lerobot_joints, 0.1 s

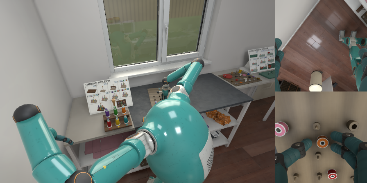R joints 82 120 -99 126 90 -52 71, 283 -485 25, 1 -1 -100, 67 -74 2, 31, tips 0 -24 145, 12 24 147, -12 24 147. L joints 67 128 -30 102 -55 104 -79, 316 484 357, 0 0 -100, 0 -100 0, 126, tips 0 75 145, 12 -74 147, -12 -74 147. Torso joints 436. Base. Camera -195 528 892, 52 -65 -56, -80 -60 -6
{"right_j1.pos": 82.3, "right_j2.pos": 120.2, "right_j3.pos": -98.7, "right_j4.pos": 125.7, "right_j5.pos": 89.8, "right_j6.pos": -51.5, "right_j7.pos": 70.9, "right_grip.pos": 25, "right_thumb_x.pos": 0.0, "right_thumb_y.pos": -24.5, "right_thumb_z.pos": 145.4, "right_index_x.pos": 11.5, "right_index_y.pos": 23.8, "right_index_z.pos": 146.9, "right_middle_x.pos": -11.5, "right_middle_y.pos": 23.9, "right_middle_z.pos": 146.8, "left_j1.pos": 67.1, "left_j2.pos": 127.9, "left_j3.pos": -30.2, "left_j4.pos": 101.6, "left_j5.pos": -55.2, "left_j6.pos": 104.2, "left_j7.pos": -79.1, "left_grip.pos": 100, "left_thumb_x.pos": 0.0, "left_thumb_y.pos": 75.1, "left_thumb_z.pos": 145.5, "left_index_x.pos": 11.5, "left_index_y.pos": -74.1, "left_index_z.pos": 146.5, "left_middle_x.pos": -11.5, "left_middle_y.pos": -74.1, "left_middle_z.pos": 146.5, "t1.pos": 435.6, "forward.pos": 0.0, "left.pos": 0.0, "turn_left.pos": 0.0}

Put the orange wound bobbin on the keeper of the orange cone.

{"right_j1.pos": 82.2, "right_j2.pos": 120.2, "right_j3.pos": -98.7, "right_j4.pos": 125.7, "right_j5.pos": 89.6, "right_j6.pos": -51.4, "right_j7.pos": 71.0, "right_grip.pos": 17, "right_thumb_x.pos": 0.0, "right_thumb_y.pos": -19.5, "right_thumb_z.pos": 145.4, "right_index_x.pos": 11.5, "right_index_y.pos": 17.8, "right_index_z.pos": 146.9, "right_middle_x.pos": -11.5, "right_middle_y.pos": 19.0, "right_middle_z.pos": 146.8, "left_j1.pos": 67.1, "left_j2.pos": 127.8, "left_j3.pos": -30.1, "left_j4.pos": 101.6, "left_j5.pos": -55.2, "left_j6.pos": 104.3, "left_j7.pos": -79.0, "left_grip.pos": 100, "left_thumb_x.pos": 0.0, "left_thumb_y.pos": 75.1, "left_thumb_z.pos": 145.5, "left_index_x.pos": 11.5, "left_index_y.pos": -74.1, "left_index_z.pos": 146.5, "left_middle_x.pos": -11.5, "left_middle_y.pos": -74.1, "left_middle_z.pos": 146.5, "t1.pos": 435.6, "forward.pos": -0.1, "left.pos": -0.1, "turn_left.pos": 0.0}
